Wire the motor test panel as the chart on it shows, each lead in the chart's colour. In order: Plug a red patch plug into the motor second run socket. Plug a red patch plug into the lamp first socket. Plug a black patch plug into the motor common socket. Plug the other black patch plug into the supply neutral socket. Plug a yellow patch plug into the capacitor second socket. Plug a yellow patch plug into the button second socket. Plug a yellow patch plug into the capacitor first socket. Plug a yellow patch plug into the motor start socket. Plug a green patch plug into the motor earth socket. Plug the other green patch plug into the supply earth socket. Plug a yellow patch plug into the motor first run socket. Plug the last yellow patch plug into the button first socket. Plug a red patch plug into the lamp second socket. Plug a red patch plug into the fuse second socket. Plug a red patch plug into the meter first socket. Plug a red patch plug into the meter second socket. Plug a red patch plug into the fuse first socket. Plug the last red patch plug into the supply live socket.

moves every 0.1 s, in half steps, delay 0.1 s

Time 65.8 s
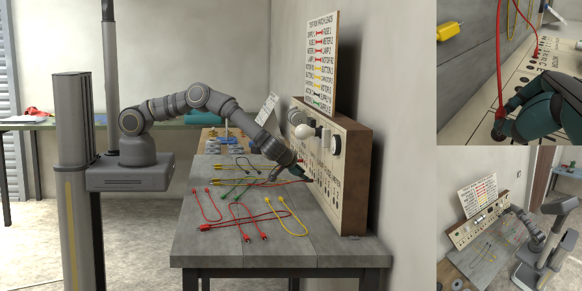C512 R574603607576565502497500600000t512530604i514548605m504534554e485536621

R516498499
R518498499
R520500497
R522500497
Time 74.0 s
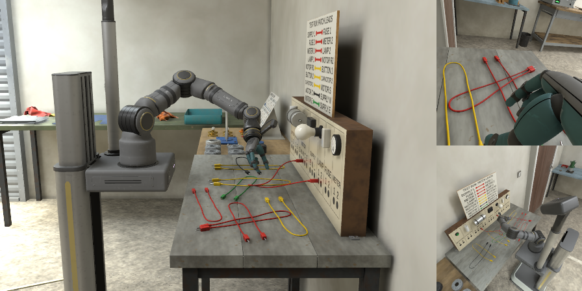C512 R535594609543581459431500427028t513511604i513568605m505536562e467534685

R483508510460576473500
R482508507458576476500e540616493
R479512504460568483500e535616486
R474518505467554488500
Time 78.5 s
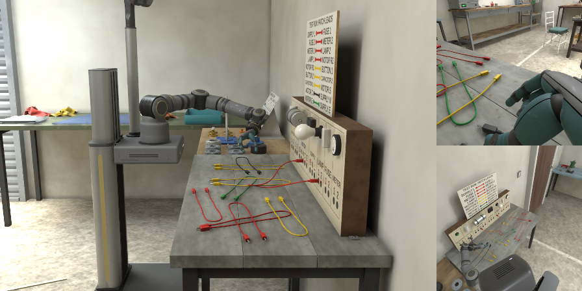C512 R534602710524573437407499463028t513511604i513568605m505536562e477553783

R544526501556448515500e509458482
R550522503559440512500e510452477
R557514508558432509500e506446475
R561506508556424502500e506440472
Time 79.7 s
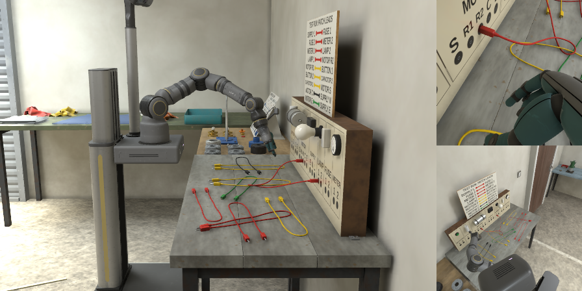C512 R562601709551581530497536407028t513511604i513568605m505536562e479526765

R508482389464508445500
R497486418459528454500e484446415
R501498476463542460500e490470447
R515510546472548457500e500496483
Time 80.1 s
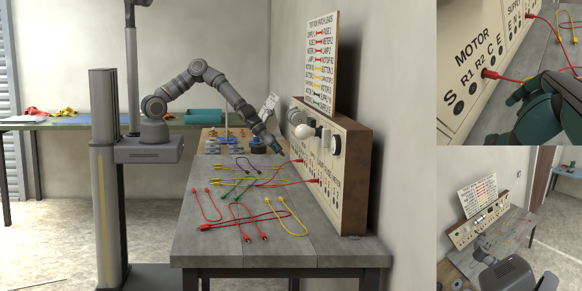C512 R565599695573567512498520402028t513511604i513568605m505536562e478517751

R526506602480550450500e510516513
R529484622484552438500e513526530
R521444608483556430500e512524531
R508402576479560424500e508520526
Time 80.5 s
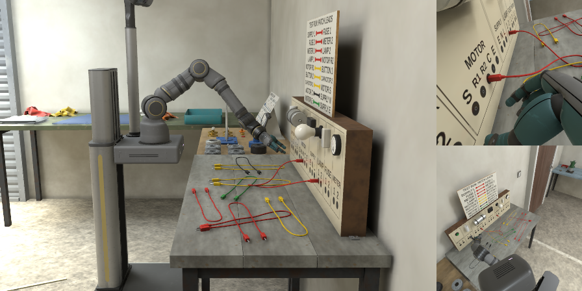C512 R569598707586549489479514403028t513511604i513568605m505536562e479518753

R488376543478566426500e504512518
R462376511478576436500e507514510
R436406482481588458500
R416458462492594487500
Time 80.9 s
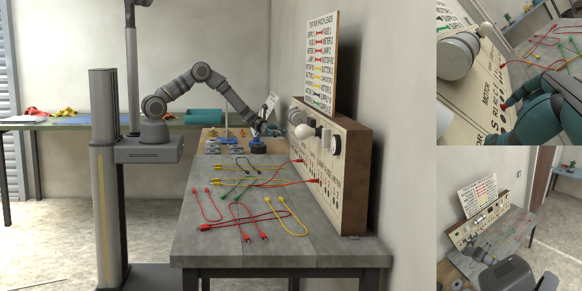C512 R567581713588514455453516413028t513511604i513568605m505536562e479521756

R409510454506592515500
R413546460520584533500e532548484
R421562468530572540500e529548484
R432566481534560541500e527546488
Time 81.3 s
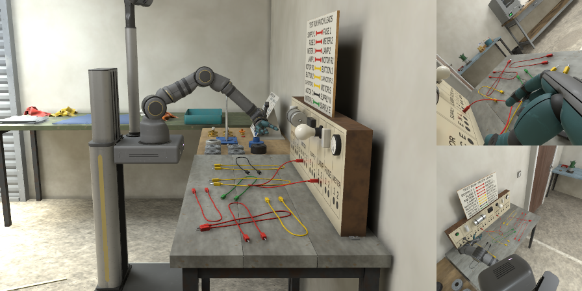C512 R553581706558518421419514443028t513511604i513568605m505536562e483525754

R440562493535550536500e522540484
R452554501534540531500e518534486
R461546506532532527500e515528486
R470536507527524520500e513522490
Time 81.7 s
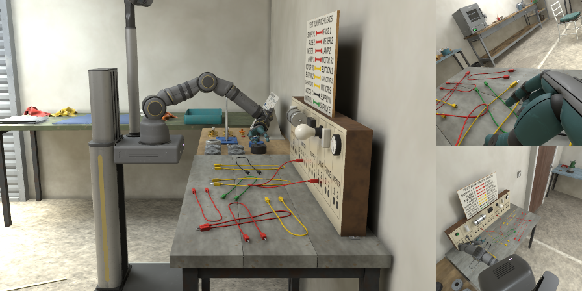C512 R543591705529543415405504470028t513511604i513568605m505536562e487533752

R480526507521518516500
R486516505
R493508502
hold
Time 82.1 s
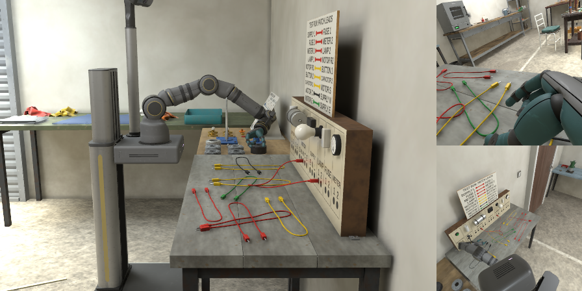C512 R540595706519552417403500478028t513511604i513568605m505536562e488535751

hold
hold
R501518498
R501540498
R501570498
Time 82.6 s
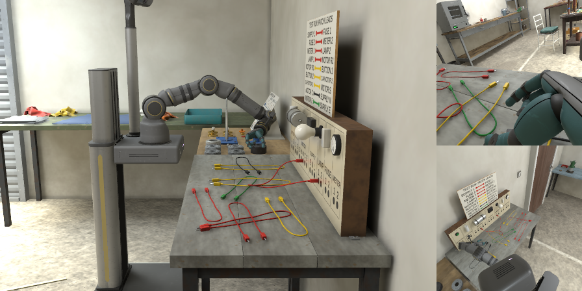C512 R540596706519553417402500478028t513511604i513568605m505536562e488535751

R498588499
R498592499
R498582499
R500556500
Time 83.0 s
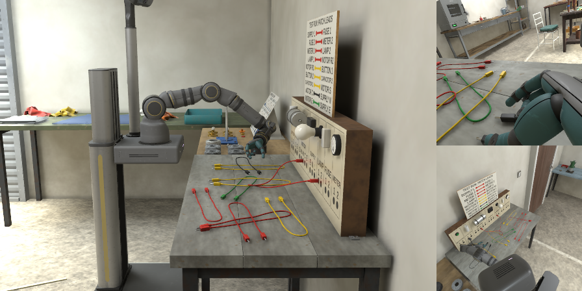C512 R540610706519553417402500478028t513511604i513568605m505536562e491545750

hold
hold
hold
hold
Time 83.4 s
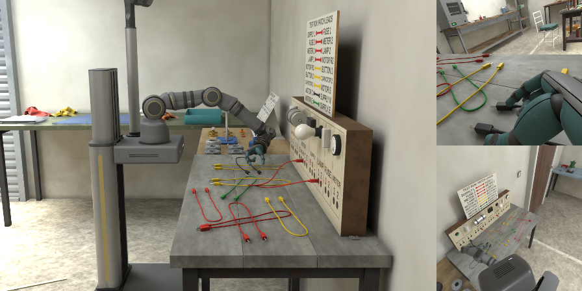C512 R540614706519553417402500478028t513511604i513568605m505536562e492548750

hold
R500502490t500506500i500494500
R503504480t500511500i500489500
R503508470t500504500i500496500
R504514465502498501500t501514497i502487497m500500498
R504522465t500502500i500496500m500501500
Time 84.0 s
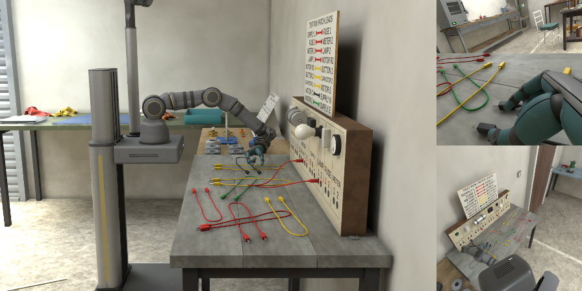C512 R540614704519553417402500478017t513518604i513560605m505536562e492548749

R503528470t500502501m500500501
R502530477t499500501m500500501
R502528484t500510498i501489497m500500499
R502522491t500501500i500499500m499500500
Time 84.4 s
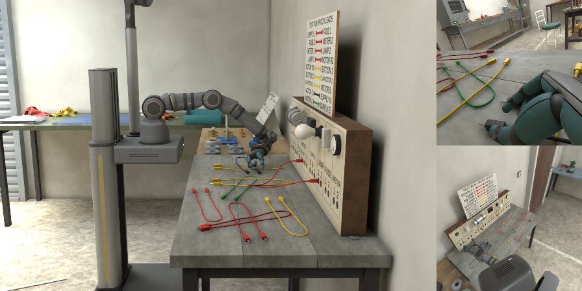C512 R540619699519553418403500477011t513523604i513556605m505536562e493552747

Rm500500501
R500506497i499506501m500500501
Ri500503501
Ri500501500
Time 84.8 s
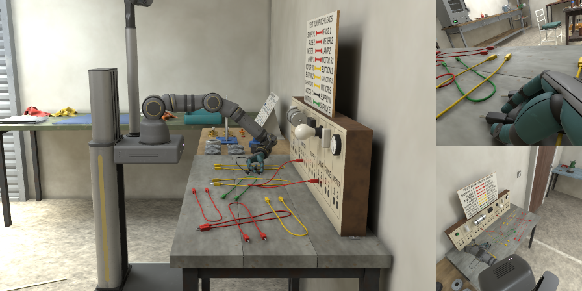C512 R541621698519553418403500477009t513524604i513555605m505537563e493554746

hold
Rt500502501i500496500
Rt500504500i500495500
Rt499505500i500495500
Rt499506500i500494500
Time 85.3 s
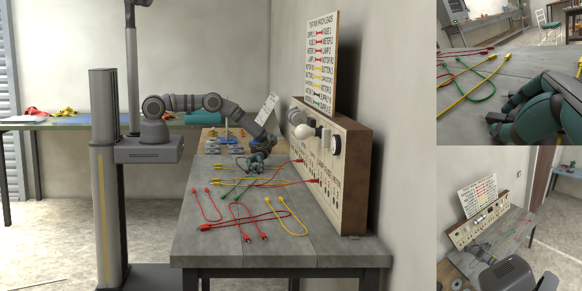C512 R541621698519553418403500477006t513526605i513552605m505537563e493554746

Ri500495500
Rt499501499i500498499
Rt500511496i502489496m500500498
Rt502520492i504481491m500500497
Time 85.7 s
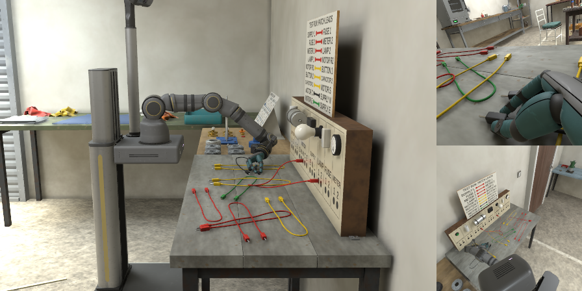C512 R541621698519553418403500477003t513527605i513549606m505537563e493554746

Rt501516494i503485494
Rt501512496i502489496m500500497
hold
Rm500500497
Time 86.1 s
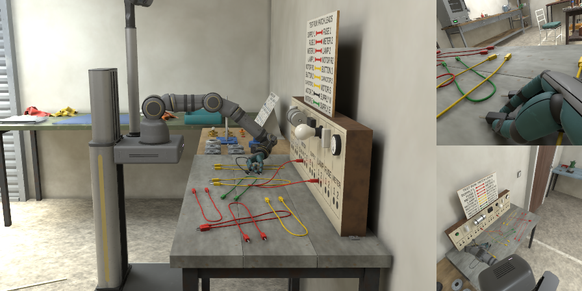C512 R541621698519553418403500477001t513529604i514548605m505537559e493554746

hold
hold
Rm499497497
Rm499497497
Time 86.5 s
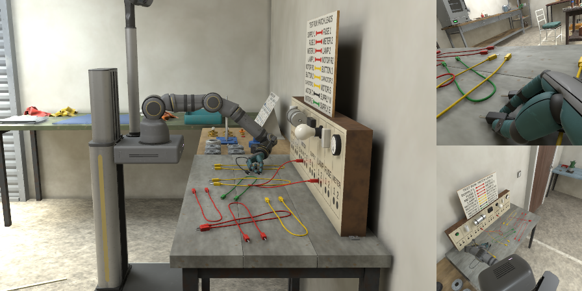C512 R541621698519553418403500477001t513529604i513548605m505536556e493554746

hold
hold
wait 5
R501476498500498500500
R501452496500492500500
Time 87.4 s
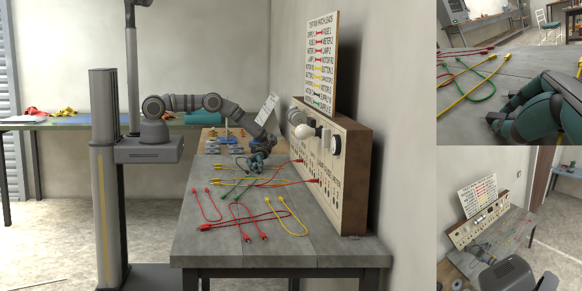C512 R541621698519553418403500477000t513529604i513548605m504534554e493554746

R505418486498474499500e482400521
R509398474498452499500
R516394459498436499500
R521404446500424500500
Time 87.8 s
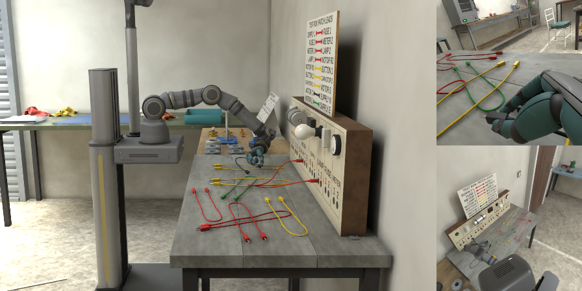C512 R542610696531553421407500464000t513529604i513548605m504534554e489537749

R528424433500420500500
R535442424500418500500
R538458419500418500500
R544468415500418500500
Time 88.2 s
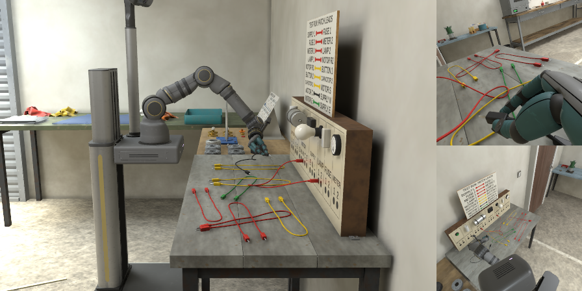C512 R548598687560552439429500430000t513529604i513548605m504534554e481521748

R552478414500416500500
R560490413500416500500
R573512420500420503500
R581534428500428503500
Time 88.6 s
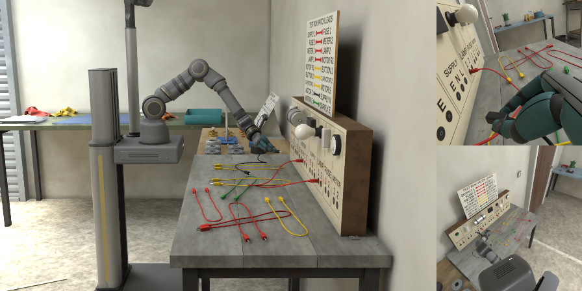C512 R557594676581550469465500406000t513529604i513548605m504534554e480518743

R578548449502446504500
R570552467502464501500
R553544482
R539532492
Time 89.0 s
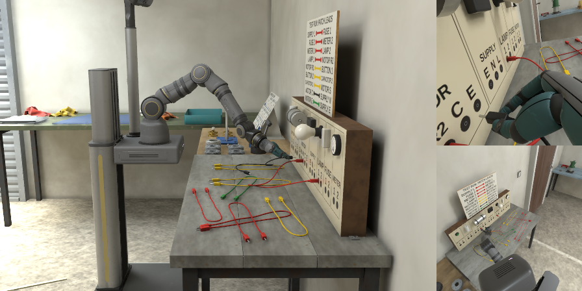C512 R568600669585553493492500400000t513529604i513548605m504534554e484526732

R524520495
hold
hold
hold
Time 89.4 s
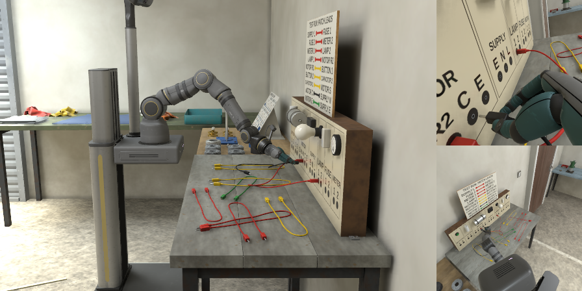C512 R572604668585552495494500400000t513529604i513548605m504534554e486529731

hold
R506498499500498503500
R510498500499496504500
R513498500
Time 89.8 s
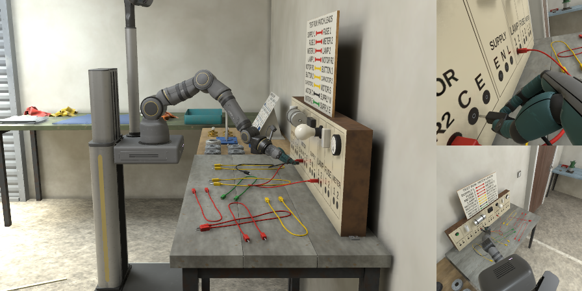C512 R572604668585553495494500400000t513529604i513548605m504534554e486529731

R516500499500496503500
R517500500
R517500500
R519498502
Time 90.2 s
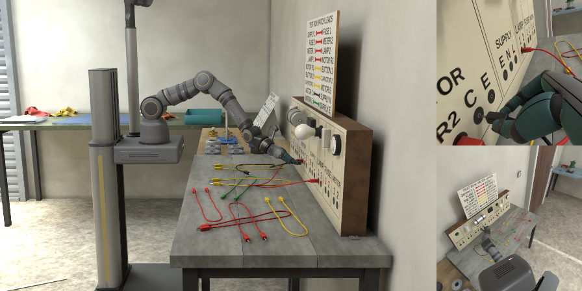C512 R574604668584554497496500400000t513529604i513548605m504534554e486530731

R520498503
R525500504
R526500505
R525500504
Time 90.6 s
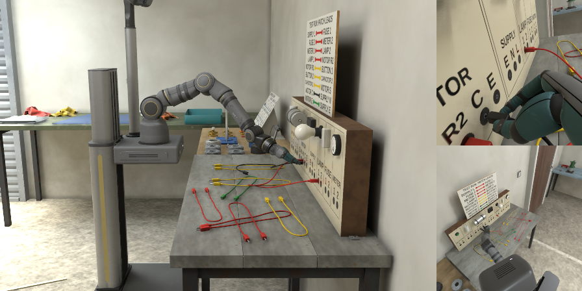C512 R577604668584554497496500400000t512529604i513548605m504534554e487532732

R525500506
hold
hold
R514500505
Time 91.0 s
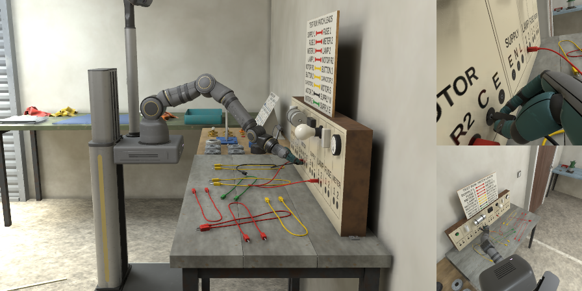C512 R579604668584554497496500400000t511530604i513549605m504534554e488534733

hold
hold
hold
hold
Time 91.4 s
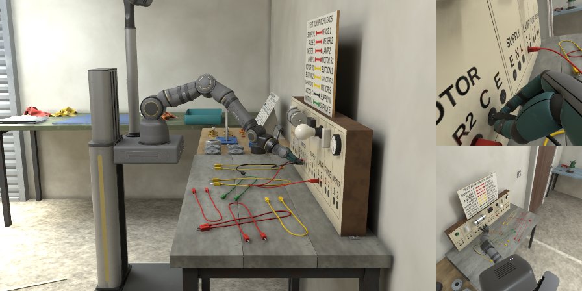C512 R579604668584554497496500400000t511530604i513550606m504534554e488534733

hold
hold
hold
hold
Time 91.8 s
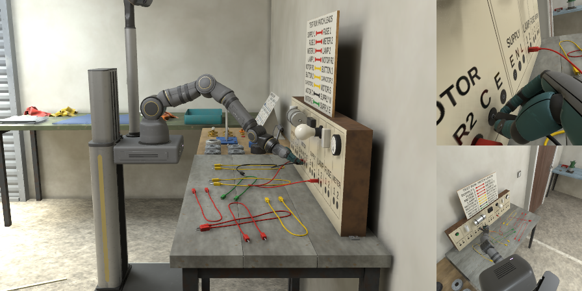C512 R579604668584554497496500400000t511530604i513550606m504534554e488534733

hold
hold
hold
hold
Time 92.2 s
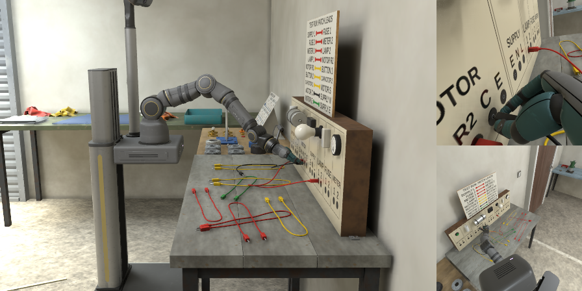C512 R579604668584554497496500400000t511530604i513550606m504534554e488534733

hold
hold
hold
hold
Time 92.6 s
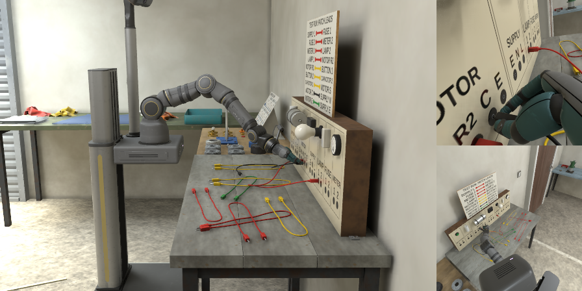C512 R579604668584554497496500400000t511530604i513550606m504534554e488534733

hold
hold
hold
hold
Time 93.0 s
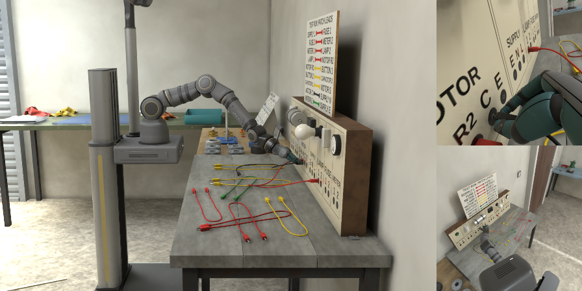C512 R579604668584554497496500400000t511530604i513550606m504534554e488534733

hold
hold
hold
hold
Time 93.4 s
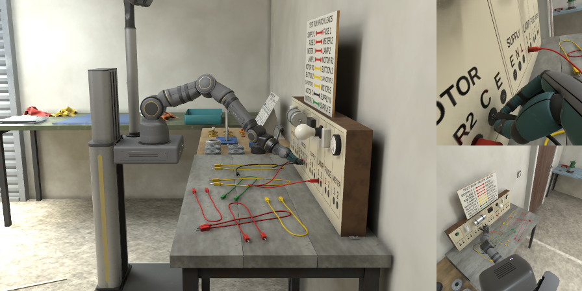C512 R579604668584554497496500400000t511530604i513550606m504534554e488534733

hold
hold
hold
hold
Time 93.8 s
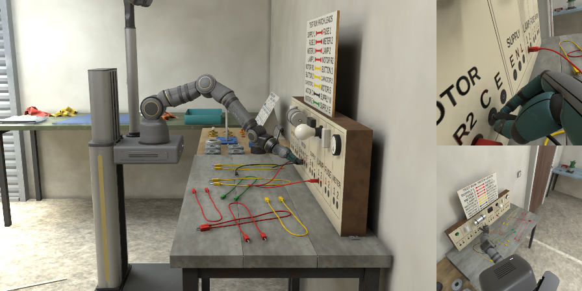C512 R579604668584554497496500400000t511530604i513550606m504534554e488534733

hold
R509500502
hold
R510500500
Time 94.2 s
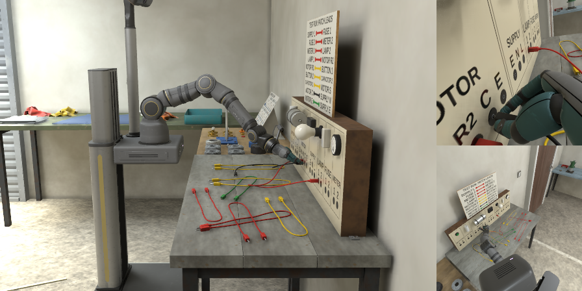C512 R579604668584554497496500400000t511530604i513550606m504534554e488534733

R511500498
R513498500
hold
R513496502
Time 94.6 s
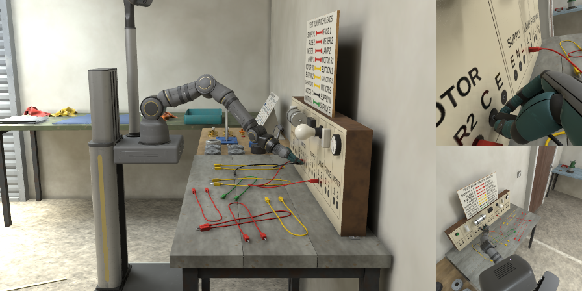C512 R580603668584554497496500400000t511530604i513549606m504534554e488535733

hold
hold
R510500503
R509500502
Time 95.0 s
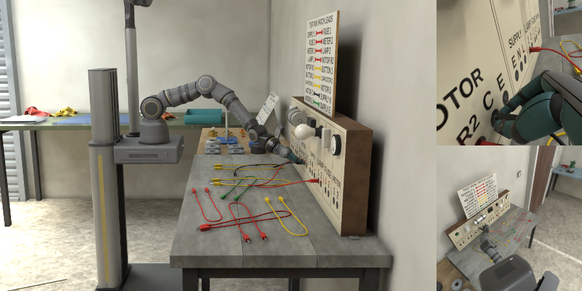C512 R580603668584554497496500400000t511530604i513550606m504534554e488535733

hold
hold
hold
hold
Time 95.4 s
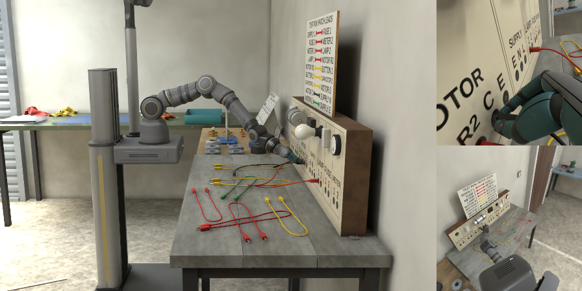C512 R580603668584554497496500400000t511530604i513550606m504534554e488535733

hold
R503500500t503510497i502489496
R500500500t502504499i501495499
Rt500499500i500501500
R500500500t500499500
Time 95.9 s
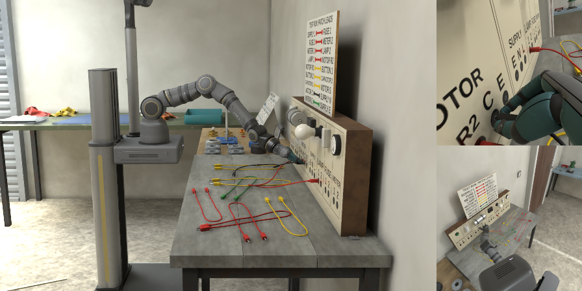C512 R580603668584554497496500400000t511529604i513551606m504534554e488534733

Rt500498500i500501500
R498500499t500498500i500502500
R490500500500502500500t500496500i499504500
R481502498500504500500t500498500
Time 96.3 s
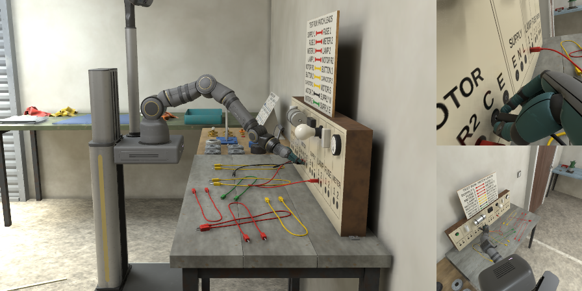C512 R580603668584554497496500400004t511527604i513553606m504534554e488534733

R473504500498506499500t501498500m500500502
R467506498498506499500t501498500m501501504
R466504499500508497500t501498500
R468504499t501499500m500502505
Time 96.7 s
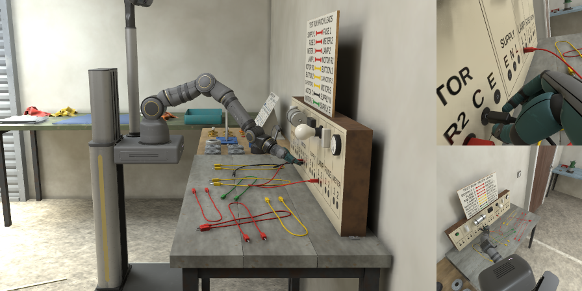C512 R576604668584553494493500400008t511524604i512556606m505534557e487532733

R476504499i500499499m500502504
Rm500501503
Rm500501503
hold
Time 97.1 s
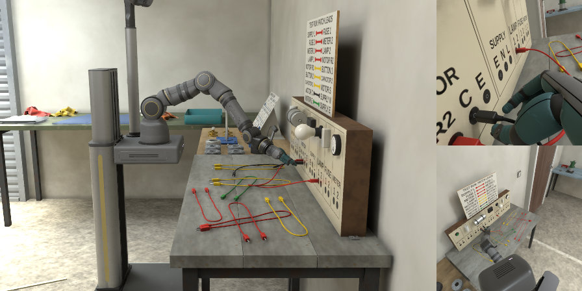C512 R573604668585553493491500400009t512524604i512555605m505536561e487531733

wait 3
R502496501t501503500i501496500
R500494503500502500500
R502494504i500496500
Rt500503500i500496500
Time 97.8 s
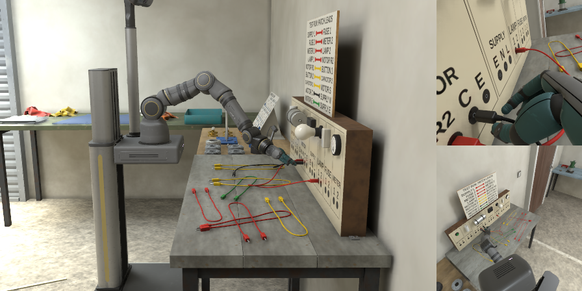C512 R573604668585553492491500400005t513526604i513552605m505536562e487530734

Ri500496500
R500498500t500503500i501496500
Ri501496500
Rt500503500i500496500
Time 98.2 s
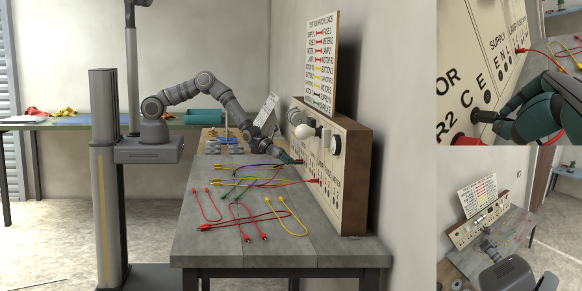C512 R573604669585553492490500400000t513529604i514548605m505536562e487530734

Rt500503501i499500500
Rt500499500i500499499
Rt501507497i502490496m500500499
Rt502516493i504481492m500500497
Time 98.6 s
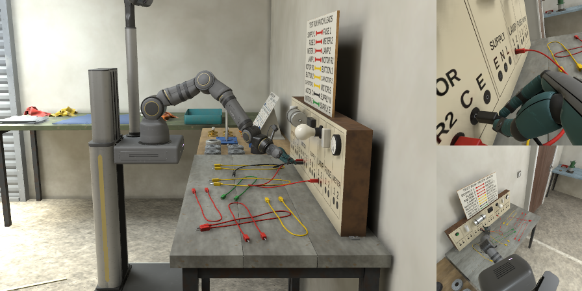C512 R573604669585553492490500400000t513530605i513547606m505536562e487530734

R500500500t503522490i505477488
Rm500500497
Ri504479489m500500497
hold
Rm500500497
Ri504478489
